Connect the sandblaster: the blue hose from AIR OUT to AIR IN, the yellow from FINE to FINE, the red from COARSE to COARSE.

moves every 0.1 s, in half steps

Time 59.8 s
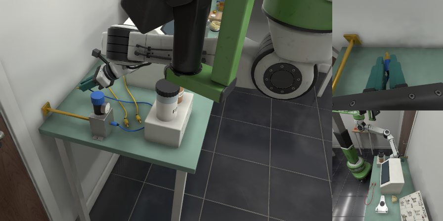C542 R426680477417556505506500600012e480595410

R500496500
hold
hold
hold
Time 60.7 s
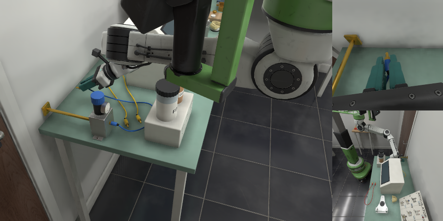C542 R426680477417556505506500600012e480594410

hold
hold
hold
hold
hold
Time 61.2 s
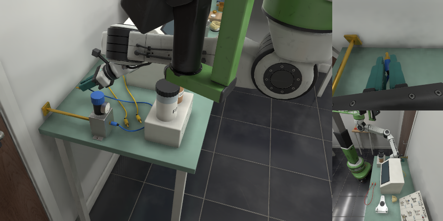C542 R426680477417556505506500600012e480594410

hold
hold
hold
hold
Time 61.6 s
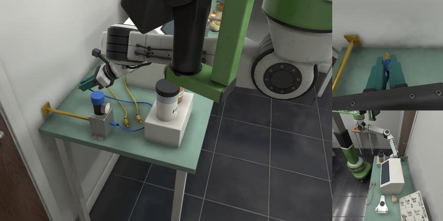C542 R426680477417556505506500600012e480594410

hold
hold
hold
hold
